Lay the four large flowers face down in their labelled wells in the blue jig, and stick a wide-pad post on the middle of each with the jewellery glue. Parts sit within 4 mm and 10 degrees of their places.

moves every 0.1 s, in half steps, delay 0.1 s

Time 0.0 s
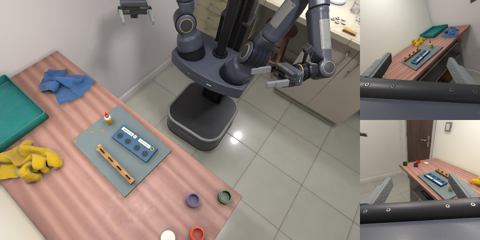C560 R464645447529507405406487470110e508595521 L576643379402507484488544589110e623597453

hold
R500494500 L500494500
R500482500e500482500 L500480500e500482500
R502464501e500464500 L502464501e500464500
R499454502e502456501 L502454501e499458502
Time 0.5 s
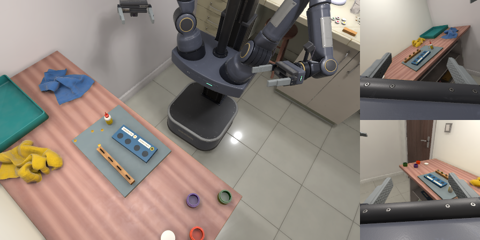C560 R464642447529507405405487470110e508593521 L576640379402507484488544589110e623596454

R499450502e506458502 L499450502e500460506
R500452500e504458501 L499452502e501460504
R500456500e500458500 L500458500e500458500
R500462500e498460499 L500462500e501460498
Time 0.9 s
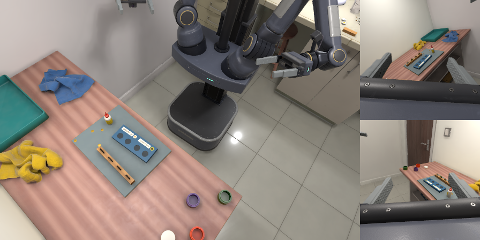C560 R464631447529507405406487470110e509584521 L576629379402507484488544589110e623587455

R500468500e494460498 L500466500e500458494
R502482501e490468497 L499482502e498468491
L500496500
hold
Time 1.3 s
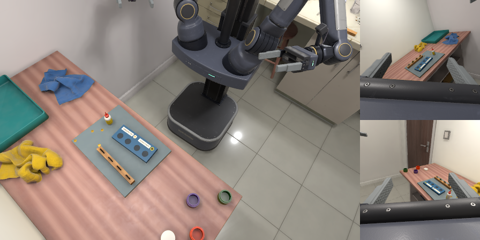C560 R464626447529507405406487470110e508576521 L576624379402507484488544589110e623578454

hold
R499498502
hold
B504502499
B512508496
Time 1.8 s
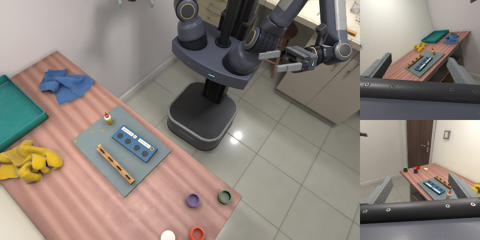C560 R464626447529507405406487470110e508576521 L576624379402507484488544589110e623578453

B523516493
B534522490
B542527487
B548531485
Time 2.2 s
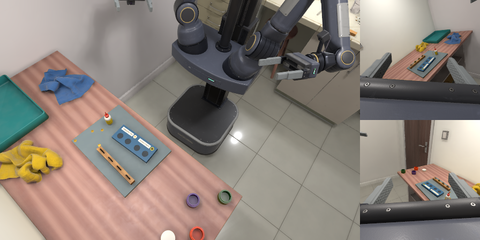C560 R463626439527507404405487472110e508576511 L574624368401507485490544589110e622578441

B551533484
B552533484
B549531485
B545529486
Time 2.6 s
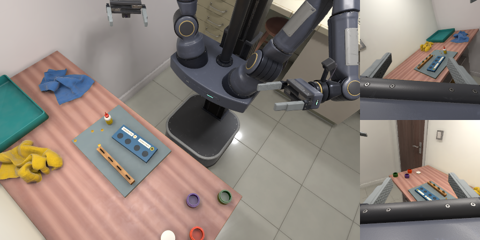C560 R460626417523507403404487477110e508576487 L567624340401507490494544590110e619578412

B540526487
B531520490
B520513494
B509506497
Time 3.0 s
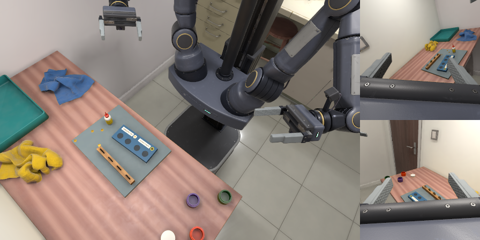C560 R456626399519507402403487480110e507576468 L560624319400507494498543590110e615578389

hold
hold
hold
hold
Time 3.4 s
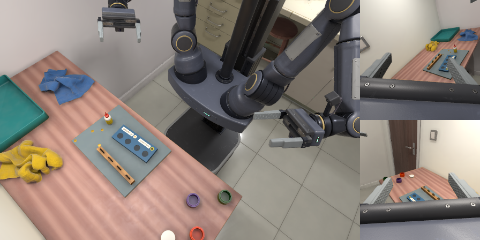C560 R456626398518507402403487481110e507576466 L560624318400507495498544590110e615578387

hold
hold
R501506488508506502500
R502514471515512506500
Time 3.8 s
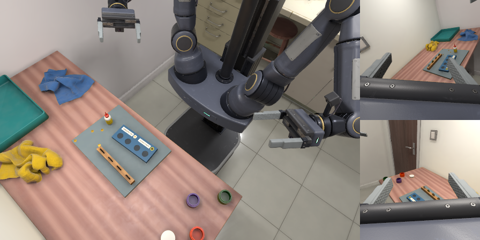C560 R456626398519507402403487481110e507576466 L559624317400507495498544590110e615578386

R504522451522518510500
R503530438530522513500
R503538432534526514500
R498544433534528512500
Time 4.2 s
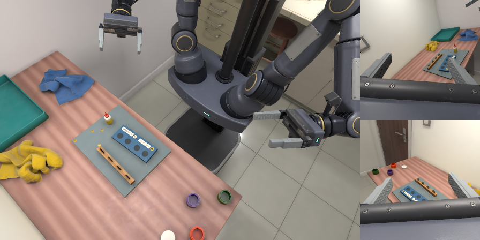C560 R456631388505524403402483490110e516576467 L559624317400507495498544590110e615578386

R494548434530526511500
R490552435529524508500
R488556438524522505500
R486560440520520502500
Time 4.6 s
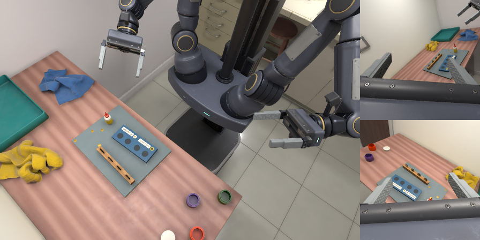C560 R455642373485546412403476504110e516576468 L560624317400507495498544590110e615578386

R485564444515518498500
R485566450512520493500
R490566456509522490500
R493558459503524488500
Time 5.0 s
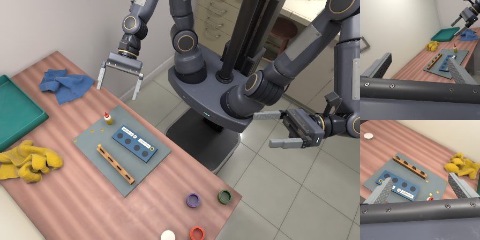C560 R452654362474555421404475513110e493578466 L560624317400507495498544590110e615578386

R497556466498530485500
R506552473499534483500
R512546479501536482500
R517540484503538482500e435538436
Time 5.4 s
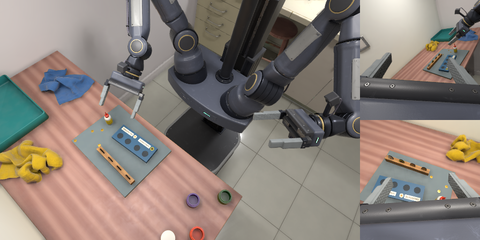C560 R452668353464561430408486536110e467587457 L559624317400507495498544590110e615578386

R522534488505540481500e453534432
R524528488508538479500e470526431
R523522494509530484500
R518514497508522488500
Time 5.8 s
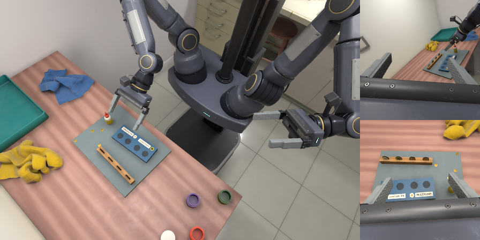C560 R456676349455570444421498561110e456594443 L559624317400507495498544590110e615578386

R510506501504512493500
R504502501
hold
hold
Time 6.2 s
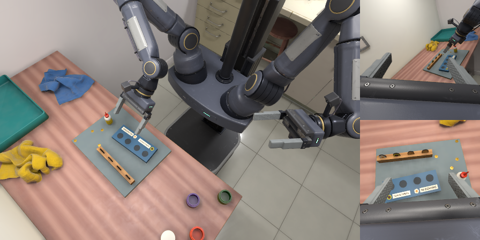C560 R459678349454574452427500569110e455596437 L559624317400507495498544590110e615578386

hold
hold
R501496502
R501496504
hold
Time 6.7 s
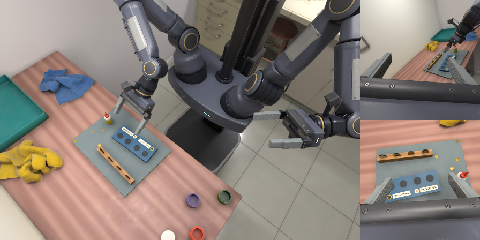C560 R459678348454574451427500569110e455595437 L559624317400507495498544590110e615578386

R499498502
hold
hold
R486492490497500503460
R469484477492500506460
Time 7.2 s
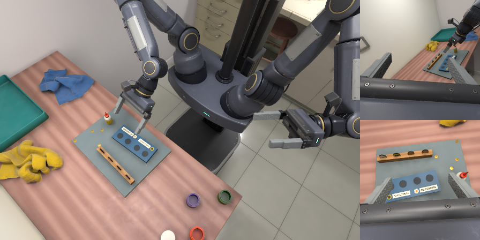C560 R458678348454574451427500569110e455595438 L559624317400507495498544590110e615578386

R448488462487500511460
R433500452484498514500
R428520446483498516460e458548471
R429538449483498516460e450564463
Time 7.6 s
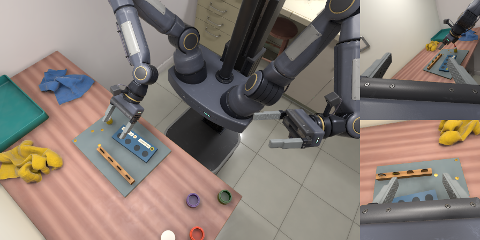C560 R446677339448565444427500568080e452598435 L559624317400507495498544590110e615578386

R442556456483498516461e449576460
R457566469483498516500
R473564480485498515500
R486550490489498509500
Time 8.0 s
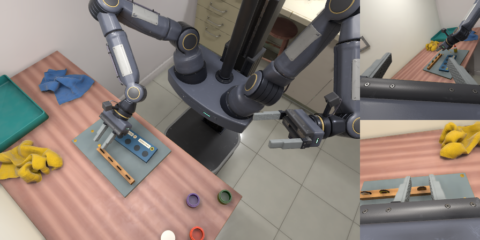C560 R435688331443553437426500567034e441614427 L559624317400507495498543590110e615578386

R494524498
R499506502498500501500
R502498501
hold
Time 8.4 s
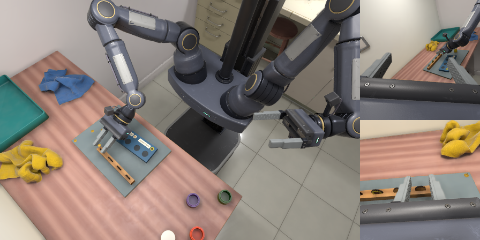C560 R433695329441547434426500567034e438622425 L559624317400507495498544590110e615578386

hold
R501504502
R501512502
R502520501
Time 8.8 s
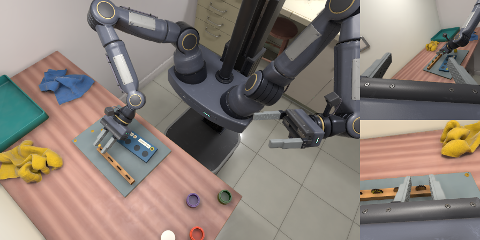C560 R433696329441547434425500567034e438622424 L559624317400507495498544590110e615578386

R502522501
R502518501
R501512502
R501506502
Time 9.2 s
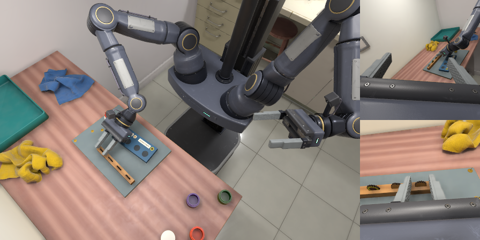C560 R433700329441547434426500567034e436626423 L559624317400507495498544590110e615578386

hold
hold
R501498502499500502487
hold
hold
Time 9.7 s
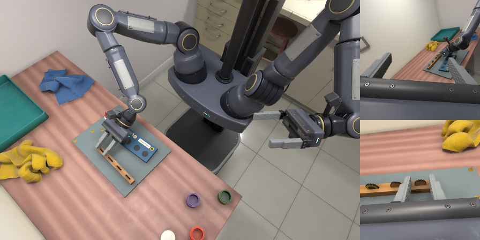C560 R433701329441547434426500567034e436627422 L559624317400507495498544590110e615578386

hold
hold
hold
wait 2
R500490500
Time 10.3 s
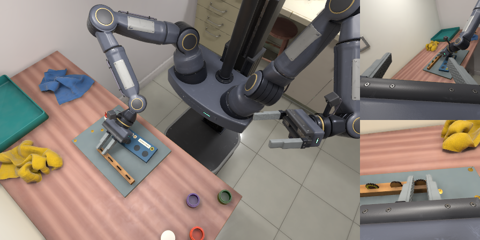C560 R433701329441547434426500567023e436627422 L559624317400507495498544590110e615578386

R502482501
R506474502503500497500
R512470503508498494500
R522476504516498488500
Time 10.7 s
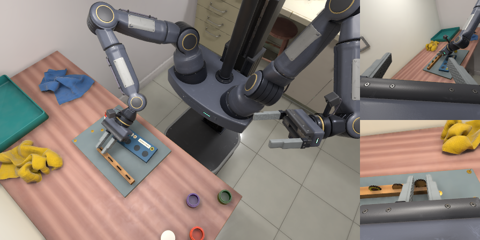C560 R434698329441548435426500567023e437624423 L559624317400507495498544590110e615578386

R531486507522498481500
R538492507527496479500
R540498507527496479500
R540500507527498479500
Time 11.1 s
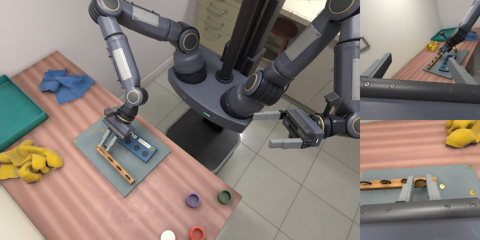C560 R440694330450564442424498565023e443613424 L559624317400507495498544590110e615578386

R540502507527498477500
R540502507527496477500
R541504508527496477500
R543504508527496477500
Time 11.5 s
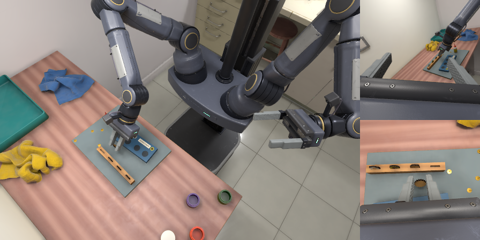C560 R448694331463582457422498563023e447609422 L559624317400507495498544590110e615578386

R541506510529496477500
R539508509529496477500
R541510508527498479500
R540514507527498479500
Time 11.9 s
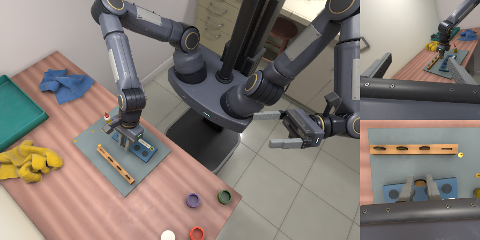C560 R456696332478594473420499560023e446612417 L559624317400507495498544590110e615578386

R537516508527496479500
R527514508521496483500
R517512505516498488500
R510508503
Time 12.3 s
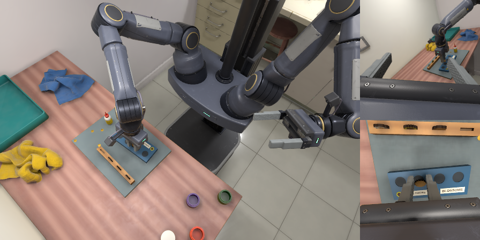C560 R465699334495600493418500558023e446618410 L559624317400507495498544590110e615578386

hold
R501498502500500500500
hold
hold
R499502502
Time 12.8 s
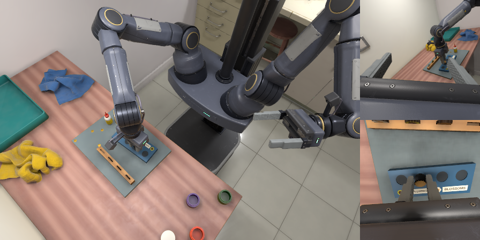C560 R466700334498600497418500557023e446620408 L559624317400507495498544590110e615578387

R499508502
R501512502
R501512502
R501510502
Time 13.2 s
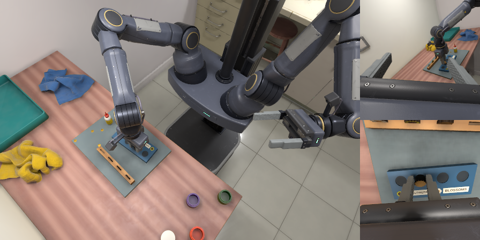C560 R466702334498600497418500557023e446620407 L559624317400507495498544590110e615578386

R499508502
R499504502
R499502502500500500509
hold
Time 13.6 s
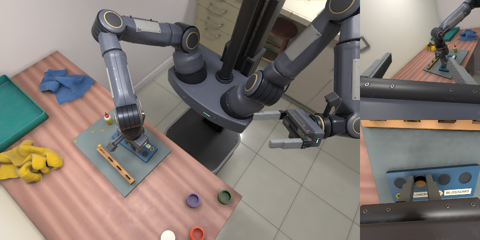C560 R466704334498600497418500557023e446621407 L559624317400507495498544590110e615578386

hold
hold
R501498502
hold
